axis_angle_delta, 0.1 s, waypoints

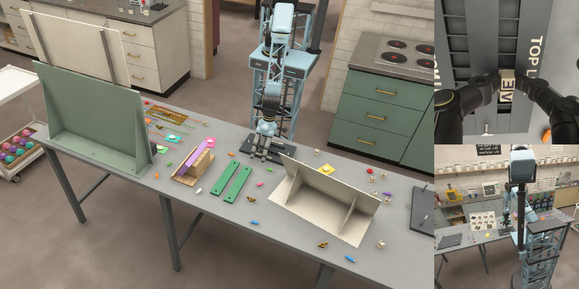R 598 175 43, 8 0 -100, 100 2 8, 12, tips 0 -18 175, 30 94 177, 0 18 178, -30 94 177. Base. Camera 1829 562 1192, -66 -36 -66, -47 88 -1

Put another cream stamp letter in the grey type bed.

position: 0.1 0.0 0.0; rotation: 0.30 -0.50 -0.81 0.6; gripper: 0.0; thumb: 0.0 0.1 0.0; index: 0.0 0.1 0.0; middle: 0.0 -0.3 -0.1; ring: 0.0 0.1 0.0
